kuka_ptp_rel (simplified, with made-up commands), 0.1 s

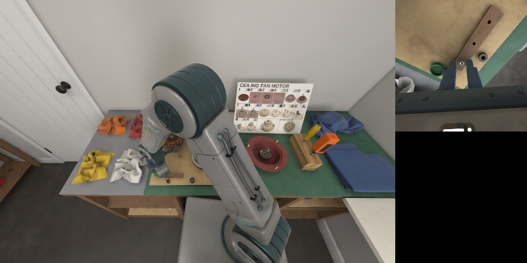R joints -56 31 4 122 -4 26 110, 278 360 45, 0 0 -100, -74 -68 0, 17. Torso joints 530. Base. Camera 0 158 717, 64 7 -77, 10 -99 0

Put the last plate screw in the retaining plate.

PTP_REL {A1 -0.06, A2 0.31, A3 -0.07, A4 0.06, A5 -0.02, A6 -0.38, A7 0.02}
